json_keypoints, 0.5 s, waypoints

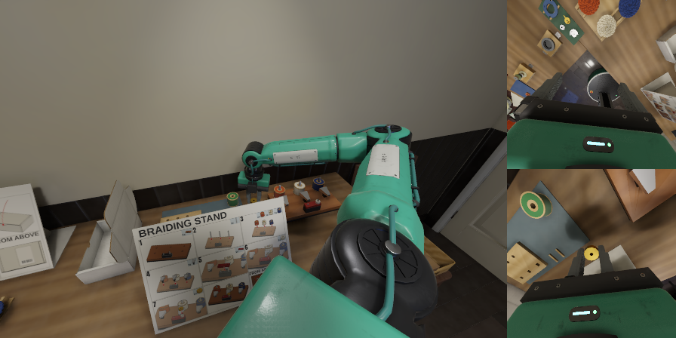R 443 -523 137, 1 0 -100, -90 -44 -1, 26. L 623 336 377, 0 0 -100, 0 -100 0, 110. Base. Head -53 35. Camera 107 -72 683, 49 -65 -58, -80 -60 0
{"right": {"points": [441.9, -522.7, 257.3, 463.7, -512.7, 137.5, 422.1, -533.2, 137.2]}, "left": {"points": [623.2, 336.2, 496.8, 623.0, 271.2, 376.8, 622.8, 401.2, 376.8]}, "base": [0.0, 0.0, 0.000], "head": [-0.927, 0.611]}

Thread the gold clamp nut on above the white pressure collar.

{"right": {"points": [374.8, -599.4, 317.4, 383.1, -593.2, 197.4, 366.8, -604.8, 197.3]}, "left": {"points": [623.7, 336.8, 496.5, 623.7, 271.7, 376.5, 623.5, 401.7, 376.5]}, "base": [0.2, 0.6, 0.001], "head": [-0.926, 0.611]}
